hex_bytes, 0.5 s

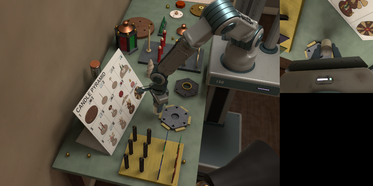R 78 1065 828, 0 100 0, -37 0 93, 36. Base. Camera 1145, 0 76 65, 100 0 0

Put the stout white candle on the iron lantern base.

5456807997F77EA68EB60800800800
